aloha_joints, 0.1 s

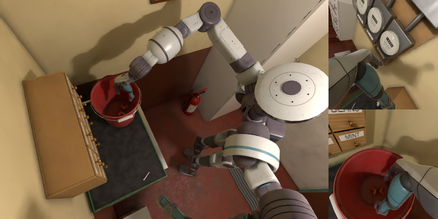R joints 125 24 -112 96 -91 63 -86, 718 63 258, -19 30 -93, 93 -24 -27, 49, tips 22 11 152, 21 106 154, 9 55 93. L joints 55 126 3 113 98 -93 144, 364 575 738, 87 -5 -49, 20 -88 44, 119, tips 21 14 152, 30 -130 154, 6 -130 154. Torso joints 554. Camera 437 516 1202, 3 -44 -90, -93 -33 13
[0.968, 2.193, 0.052, 1.968, 1.718, -1.629, 2.514, 1.00, 0.021, 0.014, 0.152, 0.030, -0.130, 0.154, 0.006, -0.130, 0.154, 2.179, 0.415, -1.960, 1.675, -1.580, 1.093, -1.501, 0.41, 0.022, 0.011, 0.152, 0.021, 0.106, 0.154, 0.009, 0.055, 0.093, 0.554]

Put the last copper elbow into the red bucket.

[0.967, 2.194, 0.053, 1.968, 1.718, -1.630, 2.515, 1.00, 0.021, 0.013, 0.152, 0.030, -0.130, 0.154, 0.006, -0.130, 0.154, 2.239, 0.493, -1.928, 1.792, -1.608, 1.085, -1.457, 0.54, 0.023, -0.001, 0.153, 0.021, 0.118, 0.155, 0.009, 0.055, 0.093, 0.553]
